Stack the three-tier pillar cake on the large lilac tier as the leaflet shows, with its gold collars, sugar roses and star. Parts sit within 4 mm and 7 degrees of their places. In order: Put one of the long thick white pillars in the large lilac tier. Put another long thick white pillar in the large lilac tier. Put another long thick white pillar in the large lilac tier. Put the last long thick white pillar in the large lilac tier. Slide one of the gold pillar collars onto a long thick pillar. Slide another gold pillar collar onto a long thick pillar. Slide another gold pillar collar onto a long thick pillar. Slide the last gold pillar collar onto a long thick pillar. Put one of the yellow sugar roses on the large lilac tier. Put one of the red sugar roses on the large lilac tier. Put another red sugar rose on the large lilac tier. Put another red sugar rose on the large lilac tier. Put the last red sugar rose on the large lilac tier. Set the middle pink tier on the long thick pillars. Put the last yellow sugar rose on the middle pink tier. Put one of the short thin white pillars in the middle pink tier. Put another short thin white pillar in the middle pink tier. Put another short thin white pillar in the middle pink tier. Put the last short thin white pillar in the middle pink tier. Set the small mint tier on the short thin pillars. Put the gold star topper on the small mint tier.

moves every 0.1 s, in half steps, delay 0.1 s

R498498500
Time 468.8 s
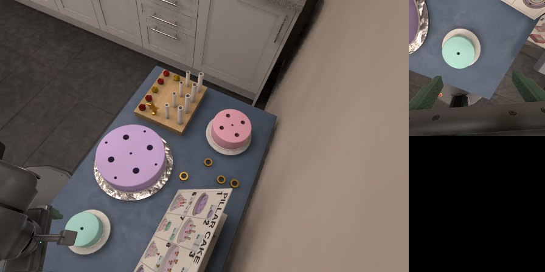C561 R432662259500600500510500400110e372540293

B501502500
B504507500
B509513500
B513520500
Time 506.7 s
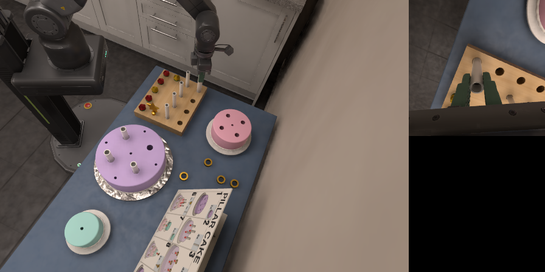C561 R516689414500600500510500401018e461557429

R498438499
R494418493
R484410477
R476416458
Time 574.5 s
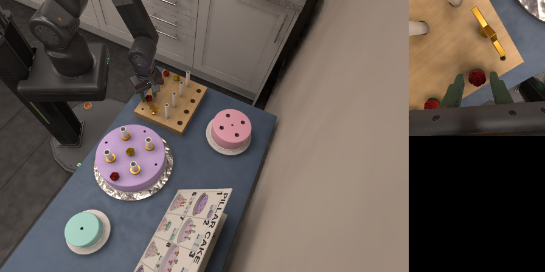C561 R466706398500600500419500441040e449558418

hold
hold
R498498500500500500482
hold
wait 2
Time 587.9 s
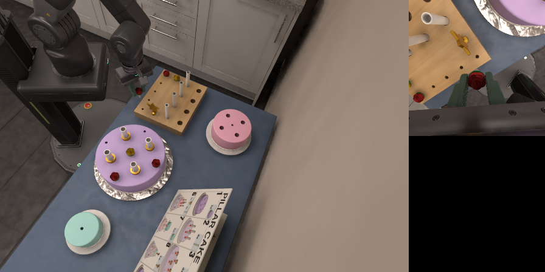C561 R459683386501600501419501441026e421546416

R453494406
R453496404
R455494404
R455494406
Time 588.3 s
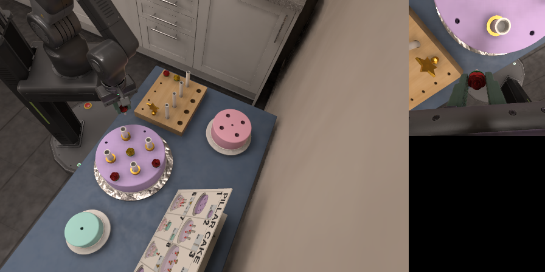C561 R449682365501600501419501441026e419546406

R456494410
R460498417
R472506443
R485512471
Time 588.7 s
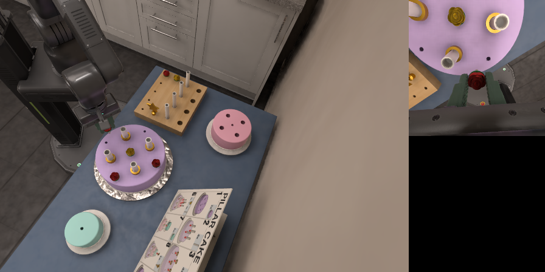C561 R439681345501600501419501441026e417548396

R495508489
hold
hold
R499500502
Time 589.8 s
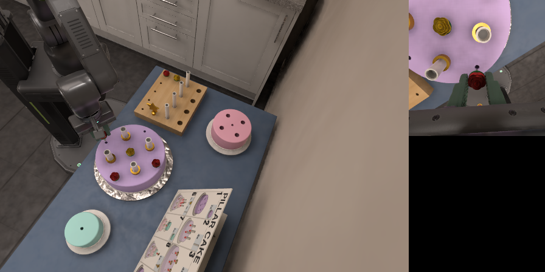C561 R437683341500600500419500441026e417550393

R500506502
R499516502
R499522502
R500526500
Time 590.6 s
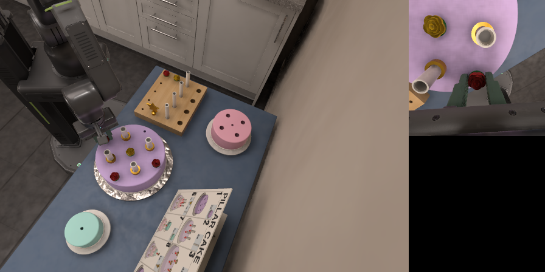C561 R437691341500600500419500441026e422553387

R499508502
hold
hold
R500500502500500500514
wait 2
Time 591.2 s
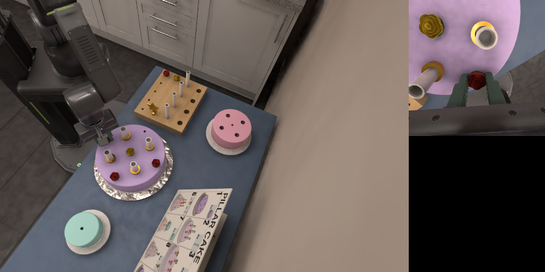C561 R437693341500600500419500441026e423554386

hold
hold
R498498500
hold
hold
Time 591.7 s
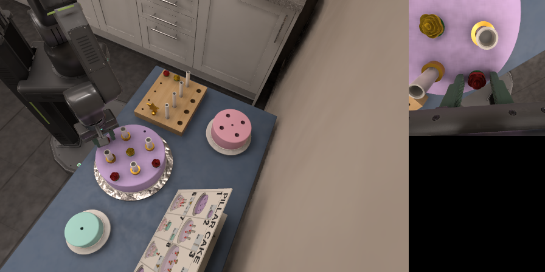C561 R437693341500600500419500441040e423554386

hold
R500482502
R501460504
R506434515
R514422532
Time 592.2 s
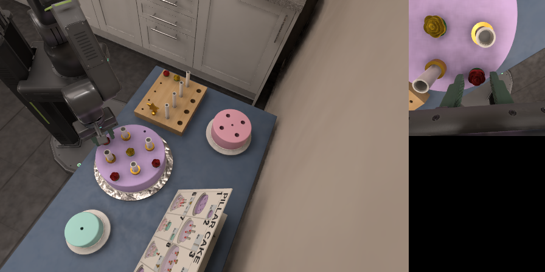C561 R437689341500600500419500441040e421552389

R527446561
R541480587
R548506600
R547516602
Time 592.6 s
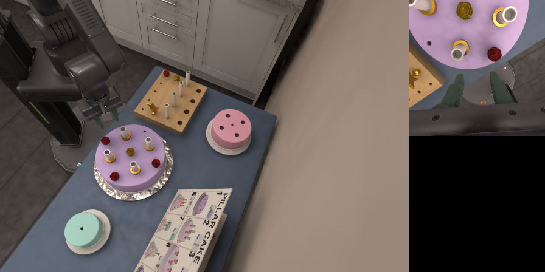C561 R443678354500600500419500441040e415546403

R547520602
R547520602
R547520602
R547520602
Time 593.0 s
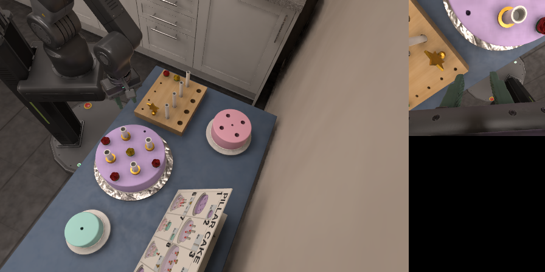C561 R454682376500600499419499441040e419545412

R547520602
R547520602
R547520602
R546520600
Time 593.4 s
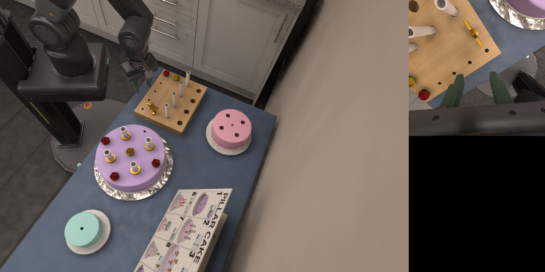C561 R464686398500600499419499441040e425547421

R546520600
R548520600
R546524598
R541528589
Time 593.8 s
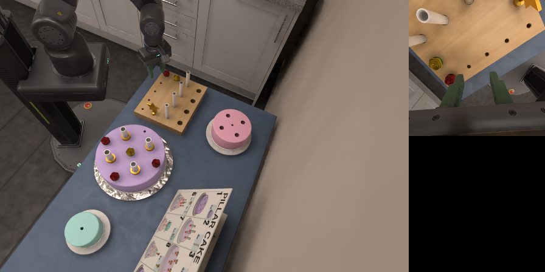C561 R474690419500600499419499441040e433549432

R526534560
R512534526
R504522507
hold
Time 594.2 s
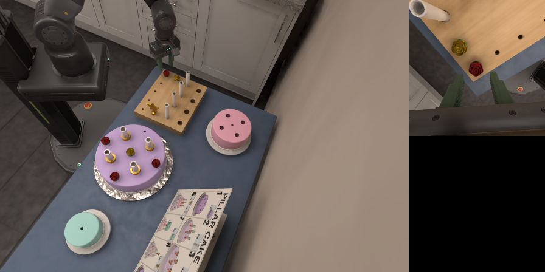C561 R480697433500600499419499441040e442554440

hold
hold
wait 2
R497500497
hold
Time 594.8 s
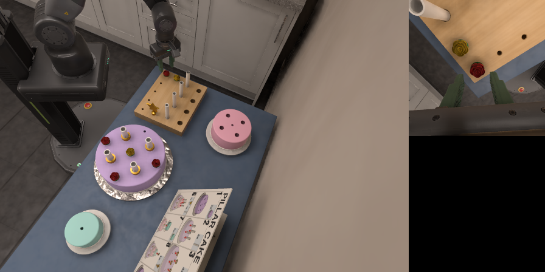C561 R481698433500600500419500441040e443555440

hold
hold
R500508500
R500518500
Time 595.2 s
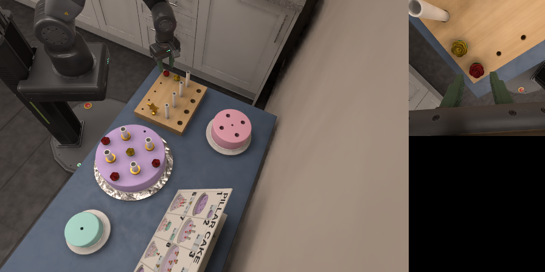C561 R480698433500600500419500441040e443555440

R500530498
R498538499
R498532500
R498520500
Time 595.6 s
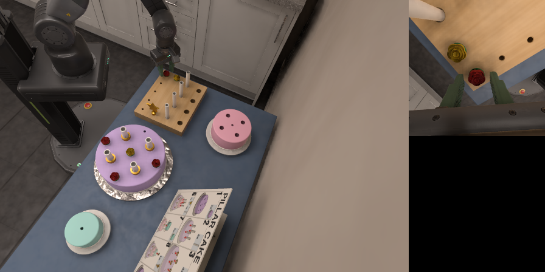C561 R481705432500600500419500441040e449559441

R498510500
hold
hold
R500498498500500500482
hold
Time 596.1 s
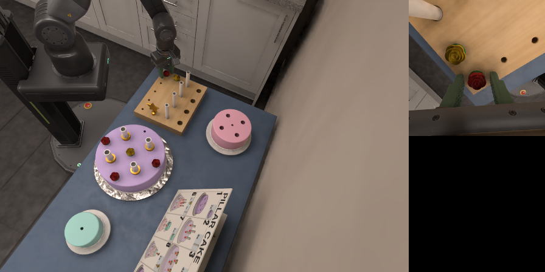C561 R481707433500600500419500441040e452561442

hold
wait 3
R498498500500500500494
hold
hold
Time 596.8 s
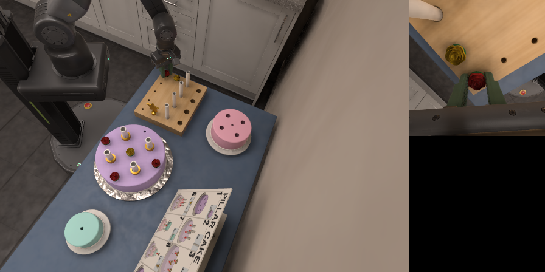C561 R481707433500600500419500441026e452561442

hold
R498482499
R498460499
R497430497
R498406492
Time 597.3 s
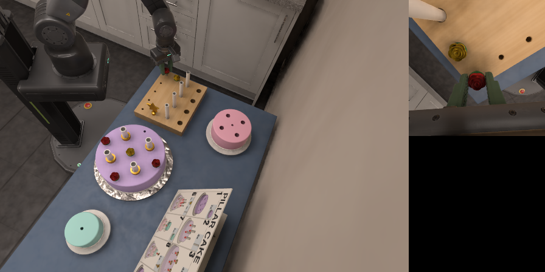C561 R480701432500600500419500441026e448558441

R495396479
R493402461
R489420437
R486440413
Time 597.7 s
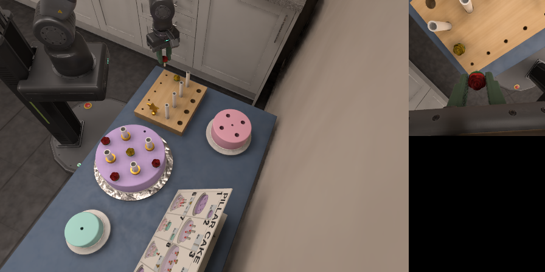C561 R480680426500600500419500441026e427547434

R484468399
R483490391
R482506389
R482514389
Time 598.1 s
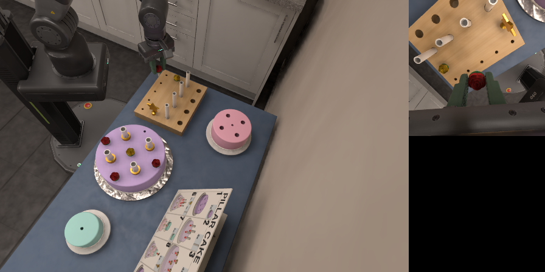C561 R476674404500600501419500441026e419545425

R482516389
R482516387
R482516387
R482516389
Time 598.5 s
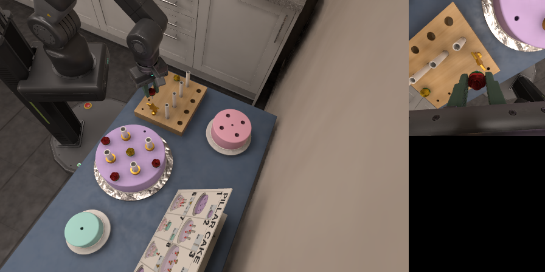C561 R472677380500600501419500441026e424547416

R483516393
R482518399
R487520427
R492520459
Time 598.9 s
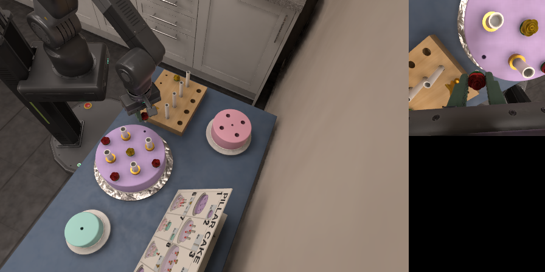C561 R468680357500600501419500441026e429550403

R496512484
hold
hold
hold
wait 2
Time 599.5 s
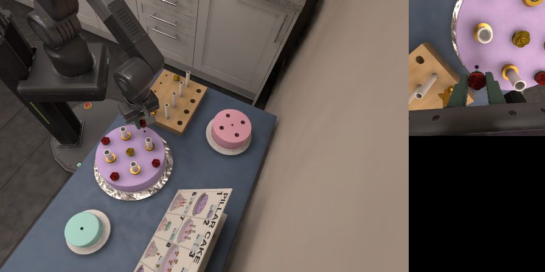C561 R468683354500600500419500441026e431552399

R500500502
hold
R499500502
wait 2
R500506502
R500516500
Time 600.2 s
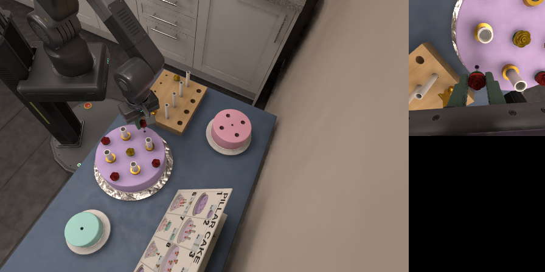C561 R468683354500600500419500441026e431552399

R500522500
R498526500
R499528502
R499526502
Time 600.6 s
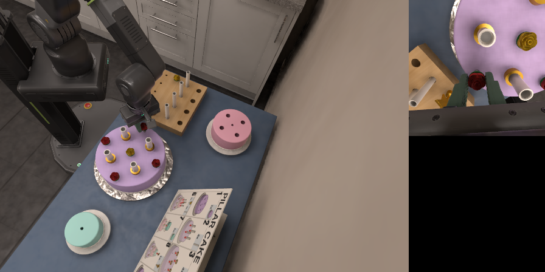C561 R468688354500600500419500441026e434554397

R499520502
R499516502
R500508502
hold
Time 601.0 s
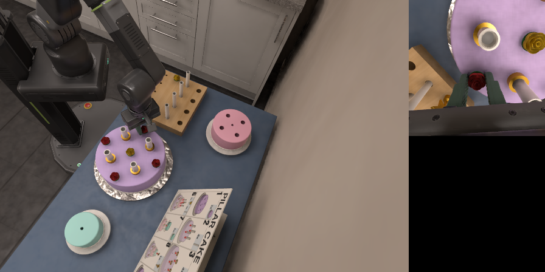C561 R468693354500600500419500441026e437557395

hold
hold
R498500500500500500515
R498500500500500500514
R499498502
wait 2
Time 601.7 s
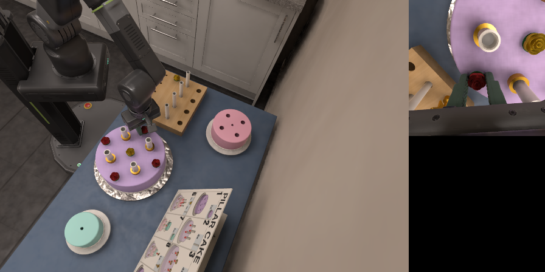C561 R468693354500600500419500441036e438557394

hold
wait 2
R498484500
R500464502
R505436505496498501500
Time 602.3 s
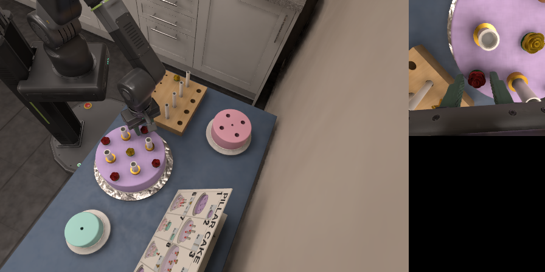C561 R468691354500600500419500441040e437556395

R517422512491496504509
R541444525480490513500
R566480538472486519517
R582506544464484523500
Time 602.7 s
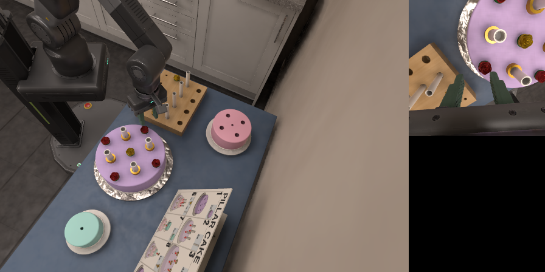C561 R475678358493599489423488437046e432551404

R585518546462482523508
R585522546464482523500
R582522544464482523508
R582520544462482523500
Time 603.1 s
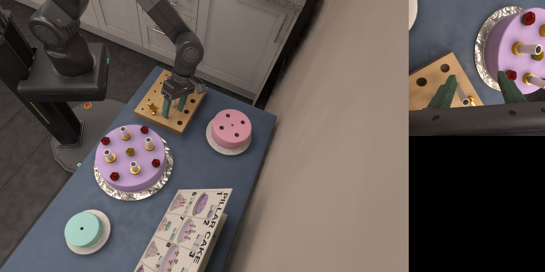C561 R494682367479590461436457436072e449559414

R585518546462482521508
R585518546464482521500
R583518546464482523508
R585516546464482523500
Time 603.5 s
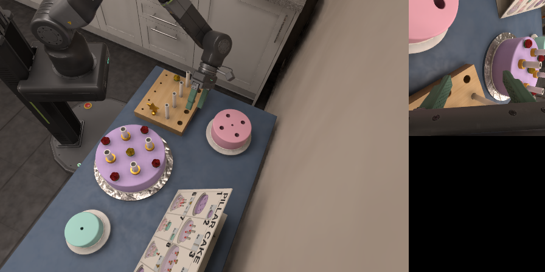C561 R513686377472570435455430445088e468574426

R587516545464482523508
R587516545462482523500
R587516547462482523508
R587514547464482523500
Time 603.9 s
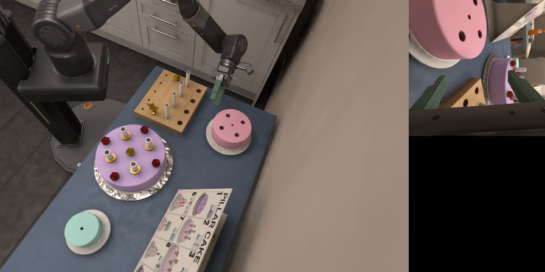C561 R532690388472544415476411462104e484596438

R587514547464482523506
R578518541468482520500
R564522534473486517500
R538526520484492510500
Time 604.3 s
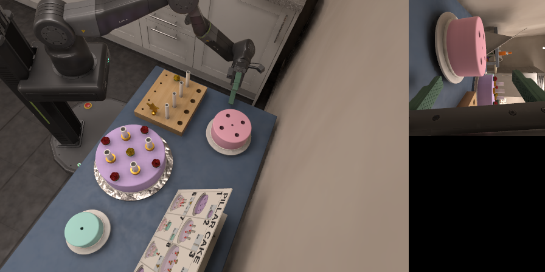C561 R551694398478517404494401484110e494622447

R514528505493496504500
R501516498
R500506498
hold
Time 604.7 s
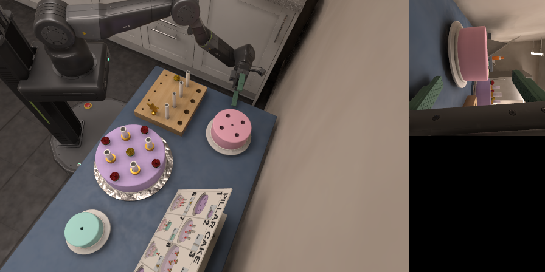C561 R554698400480510403498401490110e496635448

hold
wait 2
R497498497
hold
hold
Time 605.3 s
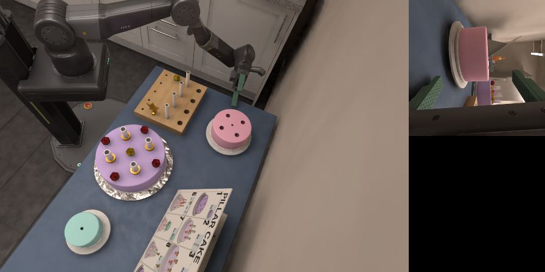C561 R554699400480510403498401490110e496635448

R498498499
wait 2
R495500487
R492504475502500500500
R492504465
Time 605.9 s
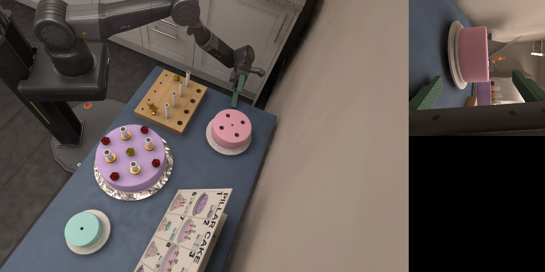C561 R554699397480511403498401490110e496635448

R491504463502500500500
R492504465
R493500469
R494500473
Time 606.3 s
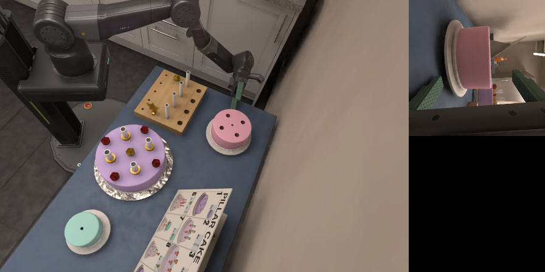C561 R552700390480512403497401488110e496633443

R492498475
R493498479
R494498485498500500500
R498496490492500502500
